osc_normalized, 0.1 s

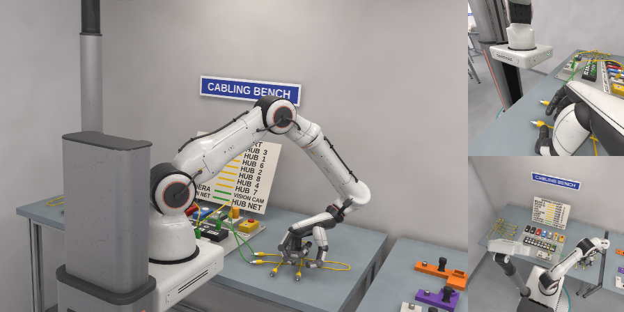R 382 -264 29, -50 -12 -86, -24 97 0, 13, tips 24 41 154, 25 90 156, 8 62 105, -14 57 93, -30 55 84. Base. Camera -860 -716 671, 85 48 -22, 51 -86 6

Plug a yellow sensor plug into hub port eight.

[0.004, 0.009, 0.000, 0.001, 0.001, 0.017, 0.82, 0.000, 0.000, 0.000, 0.000, 0.000, 0.000, 0.000, 0.000, 0.000, 0.000, 0.000, 0.000, 0.000, 0.000, 0.000, 0.000, 0.000, 0.000]
